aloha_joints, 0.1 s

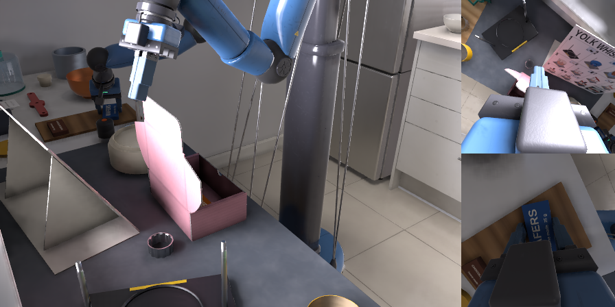R joints 19 5 78 -26 -84 94, 402 -431 827, -15 -41 -90, -94 35 0, 57. L joints 2 15 123 -11 -112 16, 544 269 1139, 41 19 -89, 41 -91 0, 0. Torso joints 801. Base. Camera 799 979 1421, -47 -74 -48, -84 54 -1
[0.030, 0.270, 2.141, -0.190, -1.963, 0.282, 0.00, 0.334, 0.084, 1.353, -0.456, -1.461, 1.646, 0.61, 0.801, 0.000, 0.000, 0.000]

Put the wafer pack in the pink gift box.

[0.030, 0.270, 2.141, -0.191, -1.963, 0.282, 0.00, 0.334, 0.084, 1.353, -0.456, -1.461, 1.646, 0.44, 0.801, 0.000, 0.000, 0.000]
